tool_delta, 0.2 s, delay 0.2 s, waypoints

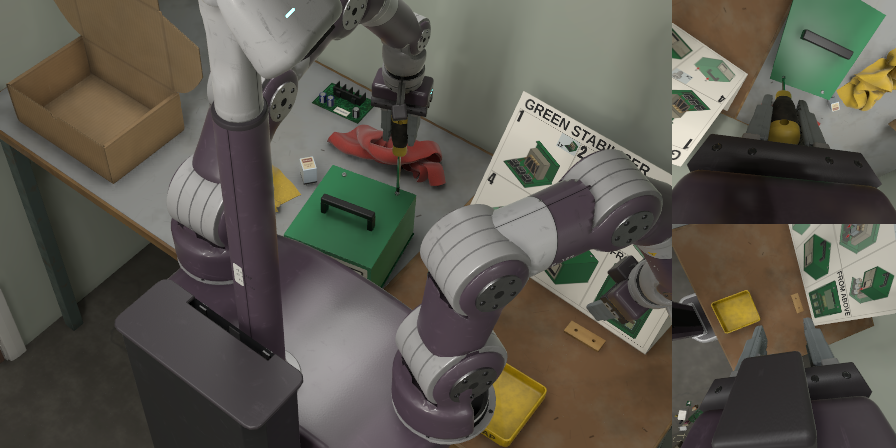R 410 1213 900, -16 87 47, 75 -21 63, 54. L 108 1217 1257, 1 100 1, -96 1 29, 33. Base. Camera 2313, 0 76 65, 100 0 0

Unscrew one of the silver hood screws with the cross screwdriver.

R501501501501500499500 L499502500499500608467 B500499500
